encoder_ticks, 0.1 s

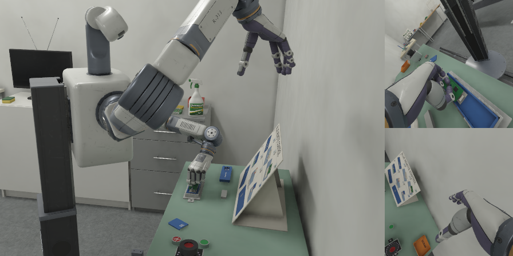R joints 17 112 32 100 112 -96 21, 369 -422 587, 0 0 -100, 100 0 0, 96, tips 15 -12 123, 21 106 124, 4 106 125, -13 107 122, -28 104 102. L joints 55 28 -75 83 103 -87 -96, 421 63 31, -8 -6 -99, 82 56 -10, 0, tips 17 -35 106, 19 -56 108, 7 -43 69, -10 -41 61, -21 -40 55. Torso joints 752. Base. Camera -166 -1198 733, 39 87 -31, 91 -40 3
2237,3322,2415,3191,3324,958,2293,96,15,-12,123,21,106,124,4,106,125,-13,107,122,-28,104,102,2673,2362,1194,2996,3216,1059,952,0,17,-35,106,19,-56,108,7,-43,69,-10,-41,61,-21,-40,55,752,0,0,2048

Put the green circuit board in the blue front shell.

2237,3321,2414,3192,3324,958,2293,96,15,-12,123,21,106,124,4,106,125,-13,107,122,-28,104,102,2675,2362,1187,2996,3217,1064,950,0,17,-37,105,19,-54,107,7,-43,69,-10,-41,61,-21,-40,55,752,0,0,2048
